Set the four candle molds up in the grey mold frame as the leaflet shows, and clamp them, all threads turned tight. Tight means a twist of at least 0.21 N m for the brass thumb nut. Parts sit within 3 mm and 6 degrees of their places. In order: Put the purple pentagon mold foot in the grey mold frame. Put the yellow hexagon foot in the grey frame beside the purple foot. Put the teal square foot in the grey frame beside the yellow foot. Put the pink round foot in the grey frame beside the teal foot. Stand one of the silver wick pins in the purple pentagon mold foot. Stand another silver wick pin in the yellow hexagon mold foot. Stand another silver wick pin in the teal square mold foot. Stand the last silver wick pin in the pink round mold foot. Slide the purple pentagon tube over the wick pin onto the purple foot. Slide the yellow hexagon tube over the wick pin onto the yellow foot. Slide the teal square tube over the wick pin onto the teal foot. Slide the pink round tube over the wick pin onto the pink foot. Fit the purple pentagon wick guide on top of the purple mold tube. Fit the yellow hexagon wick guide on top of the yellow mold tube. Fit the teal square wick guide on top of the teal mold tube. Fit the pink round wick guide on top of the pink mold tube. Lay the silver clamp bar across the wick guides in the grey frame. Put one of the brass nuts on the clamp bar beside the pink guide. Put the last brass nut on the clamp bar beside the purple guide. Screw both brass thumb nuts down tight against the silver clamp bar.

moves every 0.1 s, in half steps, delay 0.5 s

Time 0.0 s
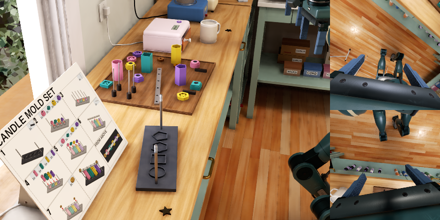C531 R616636639500600500508500400110e647599705 L607628557500600500492500600110e663593510

hold
R500496500 L500496500
R500484500e500484500 L500484500e500484500
R500468500e500468500 L500470500e500468500
R500456500e500458500 L500456500e500458500
R500448500e500456498 L500448500e499456504
R500452500e500456498 L500452500e500458502
R500458500e500458500 L500458500e500460500
R500462500e500460500 L500460500e500460500
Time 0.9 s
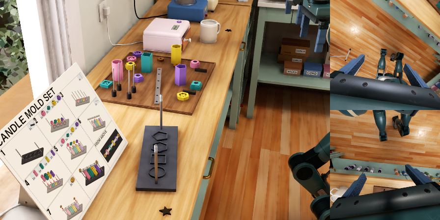C531 R616632639500600500508500400110e647595705 L606624557500600500492500600110e663590510

R500462500e500460500 L500462500e500460500
R500460500e500460500 L500460500e500460500
R500462500e500460500 L500460500e500460500
R500462500e500460502 L500462500e500460500
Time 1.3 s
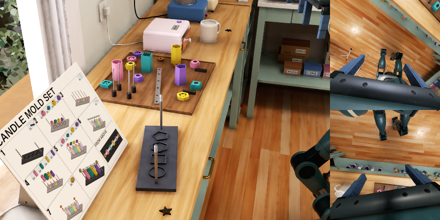C531 R616621639500600500508500400110e647586705 L607613557500600500492500600110e663580511

R500468500e500462502 L500468500e501460496
R500480500e499470504 L500480500e501470496
hold
hold
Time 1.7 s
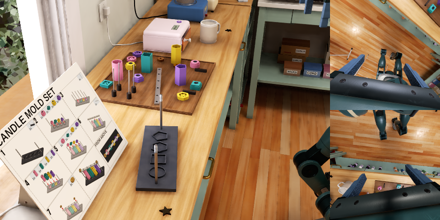C531 R616612639500600500508500400110e647577705 L606604557500600500492500600110e663572511

hold
hold
hold
B504502501
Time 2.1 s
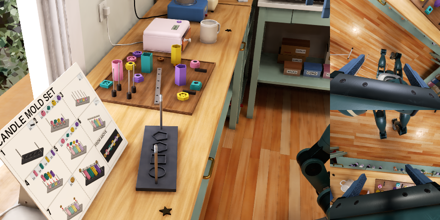C531 R616608639500600500508500400110e647571705 L607600557500600500492500600110e663565510

B511505503
B519510505
B527514506
B535518508
B542522510
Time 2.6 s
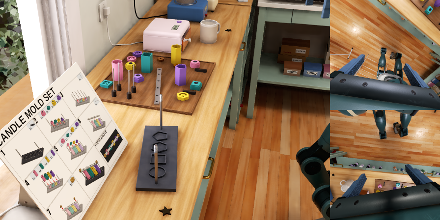C531 R616608639500600500508500400110e646571705 L606600557500600500492500600110e662566510

B548525512
B552527513
B556529514
B559531515
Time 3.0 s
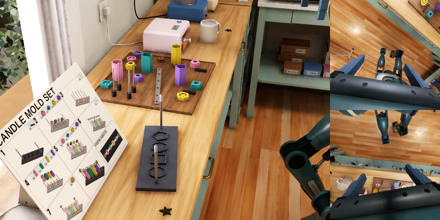C531 R607608632500600500509500400110e634571697 L599600550500600500490500600110e654566503

B561532515
B562532515
B560532515
B558531514
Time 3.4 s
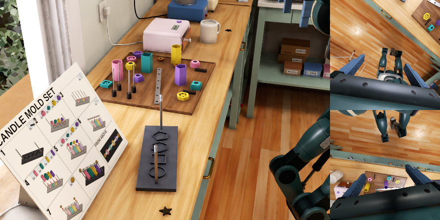C531 R585608616500600500513500401110e609571681 L580600533500600500487500599110e636566487

B555529513
B551527513
B547524512
B541521510
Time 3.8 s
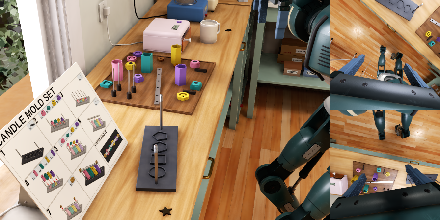C531 R560608594500600500518500402110e581571660 L558600512500600500482500598110e617566468

B534517508
B526514506
B518509505
B510505503
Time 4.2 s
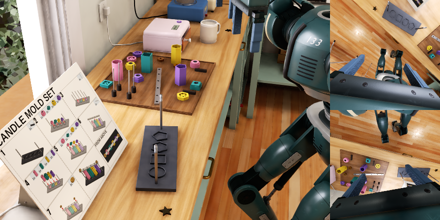C531 R538608574500600500522500402110e557571642 L540600491500600500478500598110e601566451

hold
hold
hold
hold
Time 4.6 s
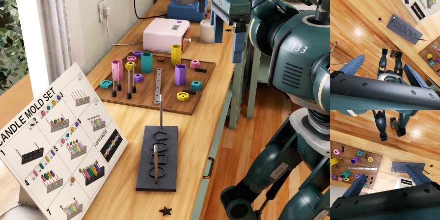C531 R526608562501600500524500403110e545571632 L530600479501600500476500597110e592566442

hold
R489508516 L504514480
R478514530500504500497 L510530459
R475520532500530500500 L514544442e516542442
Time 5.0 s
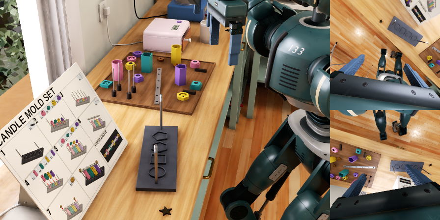C531 R525608561500600500524500403110e544571631 L529600478500600500476500597110e592566441

R476522530500558500495 L518552432
R475526532500576500500e516506524 L519554426
R472534539500586500496e507518528 L518552428
R464544550500592500500e497534536 L518554430
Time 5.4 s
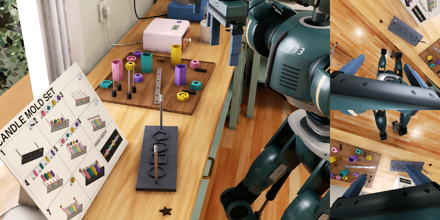C531 R523609563500600500524500403110e544573634 L530602475500600500476500597110e594568438

R456552557500594500496e492548541 L516554430e526562450
R453554560500594500500e496548540 L516552428
R453554562500594500496e496552538 L518552430
R455554562502594500500 L515542446
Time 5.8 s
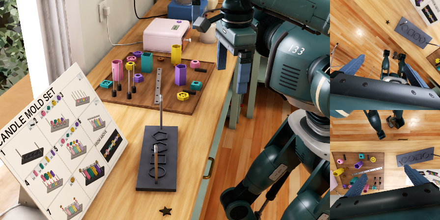C531 R517615570500600500479500402100e546576639 L533613461500600500476500597110e599578425

R453556562502594500496e498548532 L510530461
R453554560500594500500e498546528 L504514478
R453554560500594500496e504538523
R455554562503592496500e498538518
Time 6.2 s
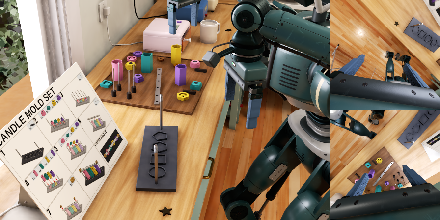C531 R508626582500600499420500439092e544587648 L537625445500600500476500597110e606591416

R457554561505592493496e491536513
R457554561506594491500
R457554561506594491496e493530507
R456554558504592493500
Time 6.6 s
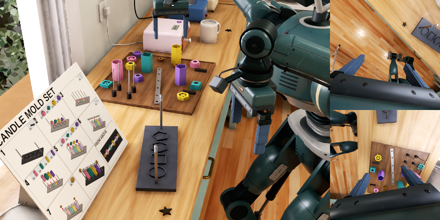C531 R497639597501600500401501515083e545596654 L539630438501600500476500597110e608595414

R456554558504592493497e487530502
R456554558505594493500e486526499
R458552557506592491496
R467540544504590493500e485520495
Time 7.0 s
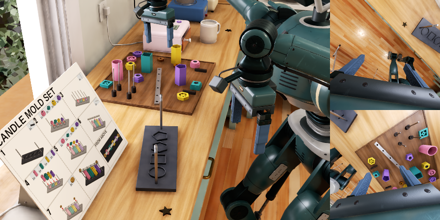C531 R488650609507600501428504569076e543604656 L539630438501600500476500597110e608595414

R475532532504586493500e487518495
R476530528503568495500
R476536530503548496500
R478540528502526498500
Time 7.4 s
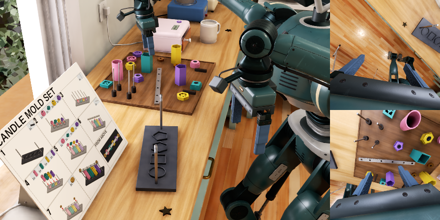C531 R479662622513599497490504599069e539609655 L539630438500600500476500597110e608594414

R481540523502508500497
R489526512500500500497
hold
hold
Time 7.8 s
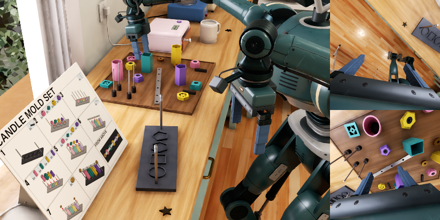C531 R473669630515598491546501589068e537612654 L539630438501600500476500597110e608595414

hold
hold
R498498500500496500500
R496500499500494500500
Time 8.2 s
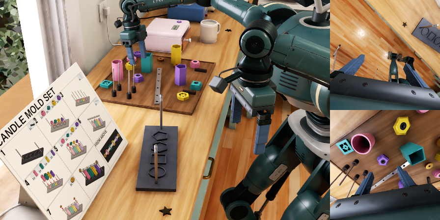C531 R470676634515598491552500585065e535614653 L539630438501600500476500597110e608595414

R495518497
R496538497500498500500
R498544500500498500500
R500536500
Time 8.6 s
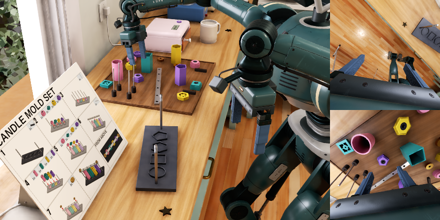C531 R470676634515598491551500586065e535614653 L539630438501600500476500597110e608595414

R500518500
R500506500
hold
hold
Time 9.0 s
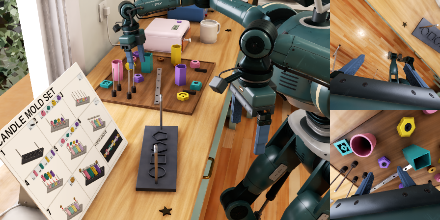C531 R469682633516598491549500587065e533616652 L539630438501600500476500597110e608595414

hold
R500514502500500500497
R502528502500502502493
R502534502
R502528500500500500497
R498524500
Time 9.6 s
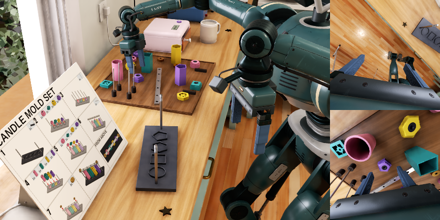C531 R469685633515598491549500587065e533616652 L539630438501600500476500597110e608595414

R498522500
R500514500
hold
hold
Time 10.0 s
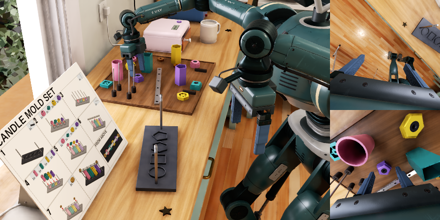C531 R469691634515599491550500587055e533618652 L539630438501600500476500597110e608595414

R500500500500500500475
hold
hold
hold
